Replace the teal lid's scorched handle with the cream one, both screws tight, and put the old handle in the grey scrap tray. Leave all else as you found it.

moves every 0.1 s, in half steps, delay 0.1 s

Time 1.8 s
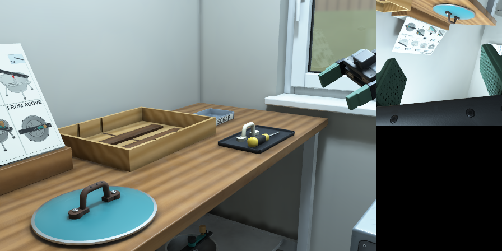C514 R584536465414551492529535411094e615450411

hold
B502500496
B509500485
B517500470
B525499456
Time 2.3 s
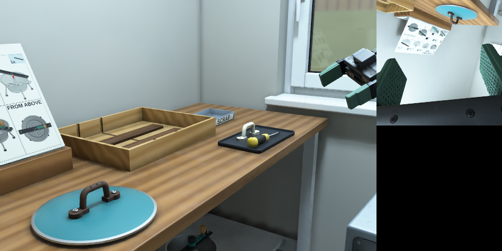C514 R585536469414551496525535410094e614450414

R501500502 B531498444
B537498435
B540497432
B541497429
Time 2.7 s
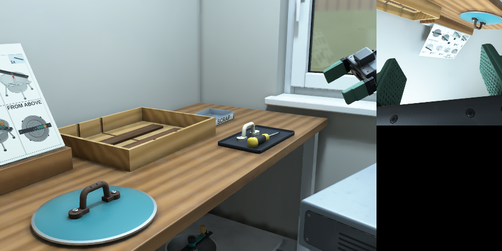C514 R592536485415551512507535407094e610450426

B541497430
B539498435
R502500499 B536498440
B530498449
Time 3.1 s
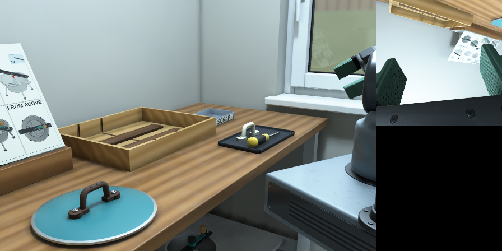C514 R603537501419551529488535407094e608450440

B523499461
R499500498 B515499475
B507499489
R499498498 B504500503
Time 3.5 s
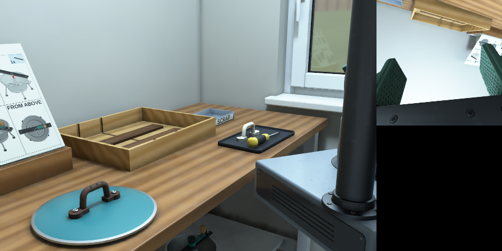C514 R608537507422551536480535408094e608450445

B506500517
B512500531
R496502502 B518500544
B523501555
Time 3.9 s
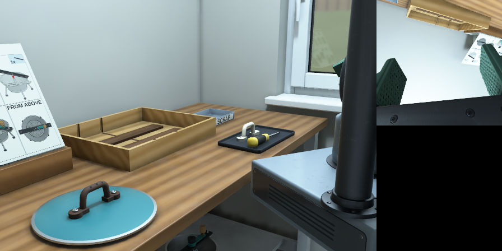C514 R601536511420550531486535407094e606450448

B527501564
B529502571
R498500501 B531502575
B531502576
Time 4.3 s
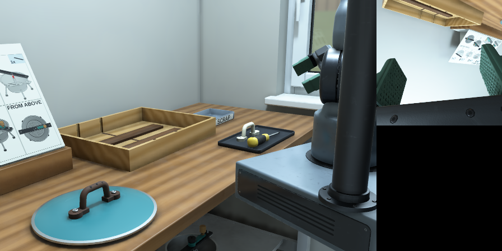C514 R572537522415551513507535406094e590450463

B531502574
B529502571
B526502563
B522501553
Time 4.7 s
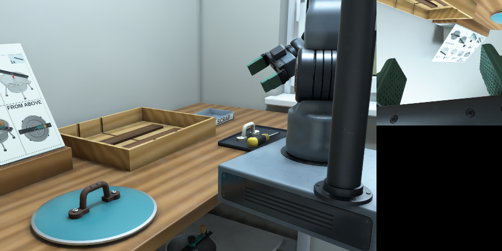C514 R543537526414551494526535410094e573450472

B518501541
B513501528
R503498501 B507500516
hold
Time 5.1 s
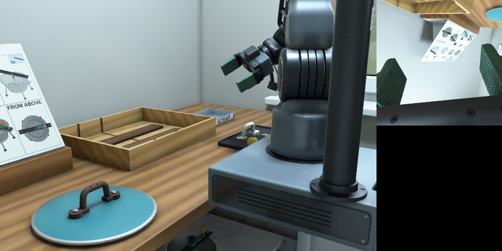C514 R531537526415551486535535413094e566450474

hold
hold
hold
hold
